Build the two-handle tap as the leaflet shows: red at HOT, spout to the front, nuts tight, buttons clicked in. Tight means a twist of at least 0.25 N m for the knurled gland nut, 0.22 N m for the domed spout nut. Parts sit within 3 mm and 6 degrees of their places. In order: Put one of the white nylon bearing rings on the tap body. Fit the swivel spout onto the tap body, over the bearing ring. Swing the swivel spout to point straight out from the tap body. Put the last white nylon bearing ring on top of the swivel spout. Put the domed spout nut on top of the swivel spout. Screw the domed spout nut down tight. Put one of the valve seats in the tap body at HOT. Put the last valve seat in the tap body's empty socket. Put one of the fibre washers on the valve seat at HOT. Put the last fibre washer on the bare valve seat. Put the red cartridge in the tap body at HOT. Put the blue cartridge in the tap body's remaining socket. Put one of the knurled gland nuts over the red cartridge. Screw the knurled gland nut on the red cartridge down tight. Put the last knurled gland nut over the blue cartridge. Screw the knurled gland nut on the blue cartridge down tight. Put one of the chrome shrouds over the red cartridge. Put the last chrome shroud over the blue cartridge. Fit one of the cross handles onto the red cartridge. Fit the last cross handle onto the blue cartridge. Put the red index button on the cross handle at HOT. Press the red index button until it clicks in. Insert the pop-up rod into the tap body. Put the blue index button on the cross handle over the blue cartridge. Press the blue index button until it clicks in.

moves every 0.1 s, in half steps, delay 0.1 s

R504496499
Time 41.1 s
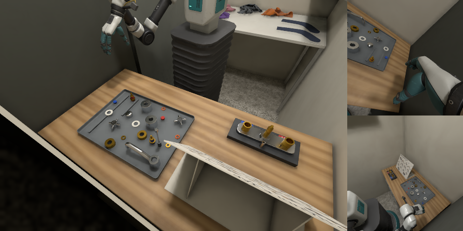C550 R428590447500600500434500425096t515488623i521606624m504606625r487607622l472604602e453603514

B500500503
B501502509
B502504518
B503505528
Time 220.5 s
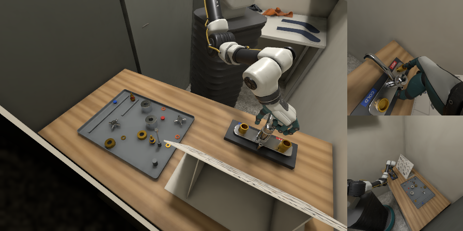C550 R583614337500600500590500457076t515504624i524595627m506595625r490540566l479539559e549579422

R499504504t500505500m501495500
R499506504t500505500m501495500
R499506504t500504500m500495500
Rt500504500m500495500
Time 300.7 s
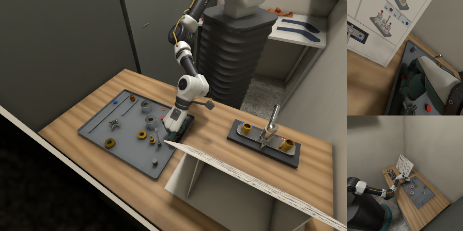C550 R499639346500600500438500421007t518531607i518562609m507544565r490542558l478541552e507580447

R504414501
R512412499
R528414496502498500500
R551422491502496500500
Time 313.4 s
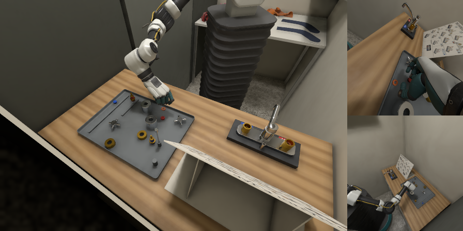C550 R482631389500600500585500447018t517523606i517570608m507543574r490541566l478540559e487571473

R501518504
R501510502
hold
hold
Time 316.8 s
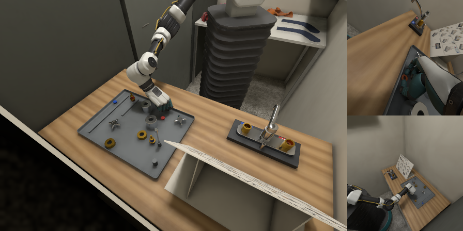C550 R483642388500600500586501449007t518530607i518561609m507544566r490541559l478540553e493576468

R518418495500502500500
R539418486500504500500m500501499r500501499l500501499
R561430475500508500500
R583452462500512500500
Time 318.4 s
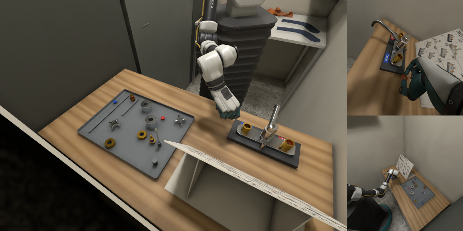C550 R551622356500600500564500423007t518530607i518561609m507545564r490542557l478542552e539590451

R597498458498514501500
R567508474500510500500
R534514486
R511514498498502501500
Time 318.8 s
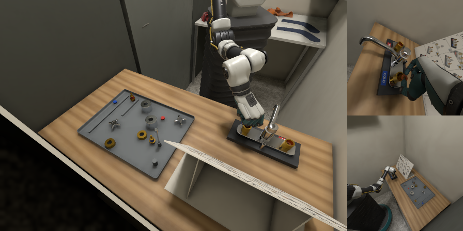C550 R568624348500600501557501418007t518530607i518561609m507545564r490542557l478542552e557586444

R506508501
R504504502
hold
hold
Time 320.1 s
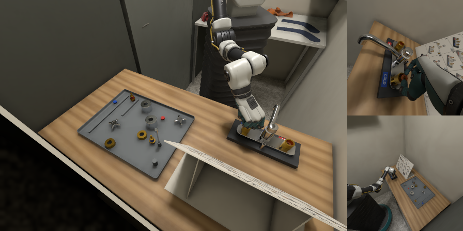C550 R569626348500600500557500418007t518530607i518561609m507545564r490542557l478542552e558586445

R506506501
R506506501
R504508502500502500500
R503504501
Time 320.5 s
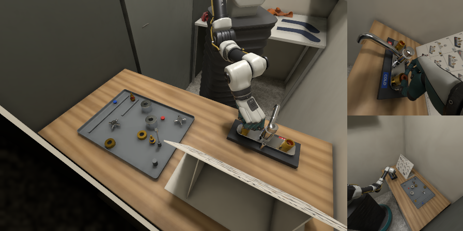C550 R570628347500600500557500418007t518530607i518561609m507545564r490542557l478542552e558586445

R501500502
Rt499503498
hold
hold
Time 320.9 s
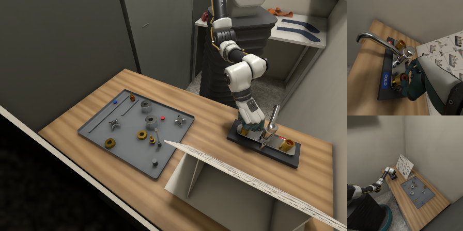C550 R570628347500600500556500417007t518530607i518561609m507545564r490542557l478542552e558586445

hold
hold
R501500502
hold
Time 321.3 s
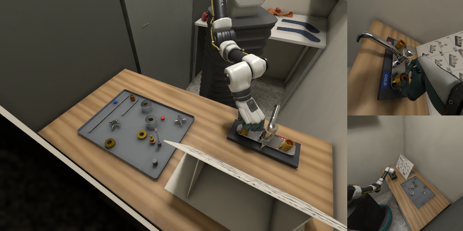C550 R570628347500600500556500417007t517530607i518561609m507545564r490542557l478542552e558586445

hold
Ri500495498
Rt500501499i500498499
Rt500499500i500501500
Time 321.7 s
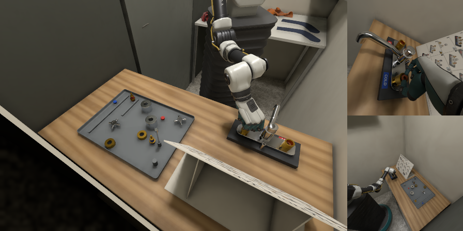C550 R570628347500600500556500417008t517530607i518561608m507545564r490542557l478542552e558586444

Rt500496500i500503500
Rt500494501i500506500
Rt499492500i499509500m500499504r500499504l500499502
R502498503i498509500m500499507l501497503
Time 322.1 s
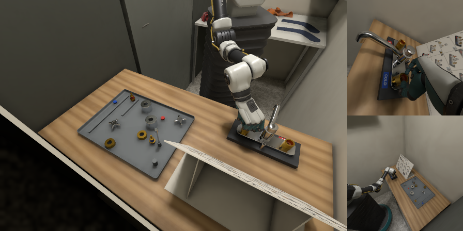C550 R569628347500600500556500417013t517526607i518565608m507545564r490542557l478542552e558586444

Rt500497499i499504500m500499507l500499503
Rt501502500i499500500m499500505r500500502
Rt500503500i500498500m499500503r500500502l500500502
R502492503m500500502r500500502
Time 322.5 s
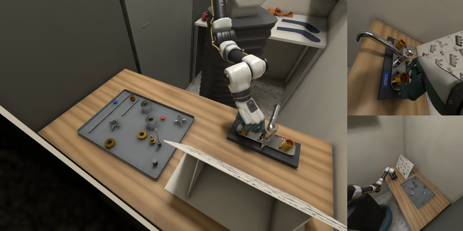C550 R569629347500600500556500417019t517523607i517570608m506543572r490541562l478540555e558586445

R501484502r500500502
R501474502r500500502l501500502
R501472502r500500502
R501476502
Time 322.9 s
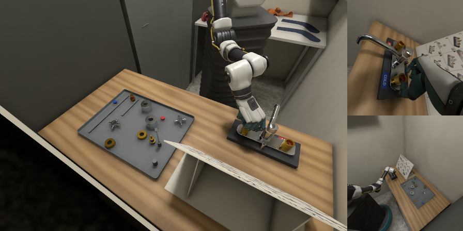C550 R569626347500600500556500417016t517525607i517569608m506543574r490541564l479539558e558586444

R502484503r500499501l500500501
R503488501r500499501
hold
Rl500500501
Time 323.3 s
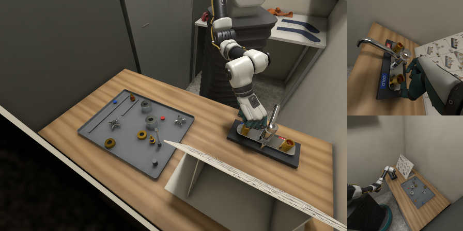C550 R570623347500600500556500417016t517525607i517569608m506543574r490540566l479539559e558586444

R502496503
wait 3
R488490508500506500500
R472484516500512500500
R448484526500524500500
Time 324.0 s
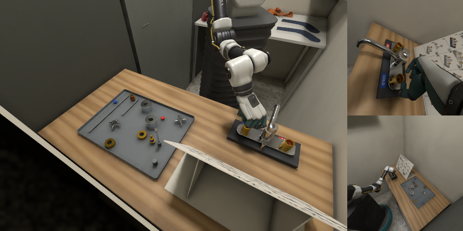C550 R568622348500600500554500416016t517525607i517569608m506543574r490540566l478539560e558586444

R429490534500532500500
R417496542500538500500
R414498544500540500500
R416498541500540500500
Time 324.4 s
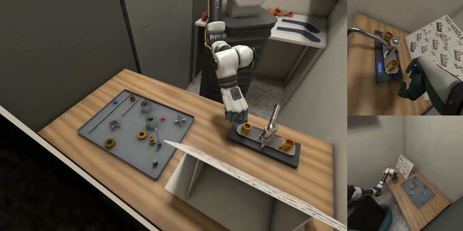C550 R553621355500600500533500406016t517525607i517569608m506543574r490540566l478539560e551592452

R422498539501538502500
R438496530501530502500
R459496521500520500500
R481496511500510500500
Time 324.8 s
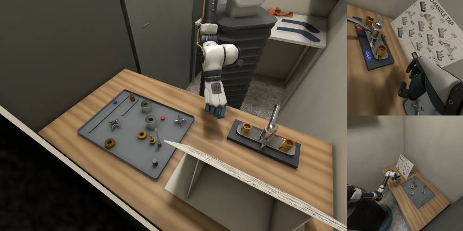C550 R538621362500600500509500400016t517525607i517569608m506543574r490540566l478539560e541597461

hold
hold
hold
hold
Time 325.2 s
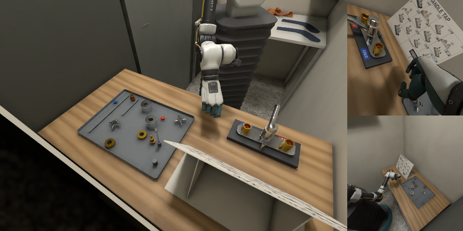C550 R537621362500600500507500400016t517525607i517569608m506543574r490540566l478539560e541597462

R501496502
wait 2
R503496501t501499501i500501502
Rt501494508i498508510
Rt502481516i498522516
Rt501470515i498529513
Rt499472508i500523506
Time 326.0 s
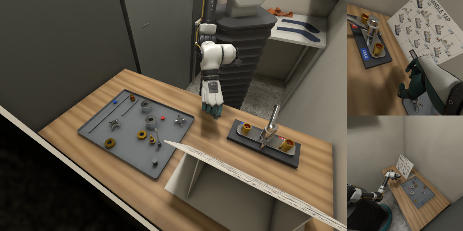C550 R537621362500600500508500400037t518513620i514586622m506543574r490540566l478539560e541597461

Rt498483501i501514499
Rt497492499i501505499
hold
hold
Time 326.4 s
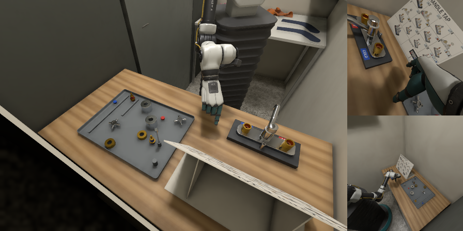C550 R537621362500600500508500400069t516489623i515603625m506543574r490540566l478539560e541597461

hold
R487496509500506500500t500512501i500488501
R470496516500514500500t500516501i500489501
R448496526500524500500t500514501i500487501
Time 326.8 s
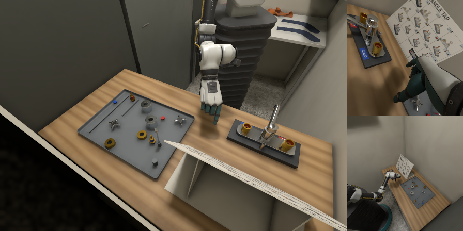C550 R535621363500600500505500400060t515495624i515598625m506543574r490540566l478539560e540597462

R432496535498532501500t500512500i500487500
R423498540500538500500t500513500i500487500
R419498541500540500500t500513500i500489500
R418496539501540502500t500511500i500488500
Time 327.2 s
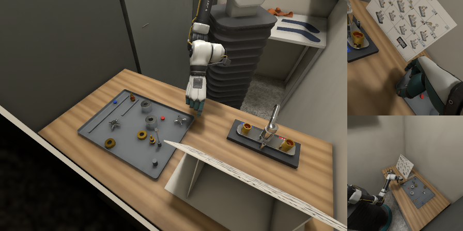C550 R521621370501600500482500402035t515512625i515582625m506543574r490540566l478539560e531598468

R418496539501538502500t500509500i500490500
R419496541501538502500t500502500i500495500
R417498542500540500500t500502500i500497500
R416496541500540500500i500497499
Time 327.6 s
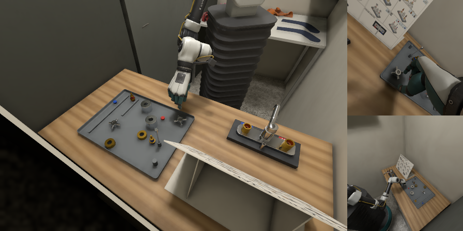C550 R502621379500600500453500412022t515521625i515572626m507543574r490540566l478539560e514595478

R416496541501540502500t500506499i500492499m500500499r500500498l500500498
R418496539501538502500t500502500i500498500m500500501r499500500l501500500
R420498538500538500500t500506499i500495500m500500499r500500499l501500499
R418498539500540500500t500499500i500504500m500500501r500500501l500500501
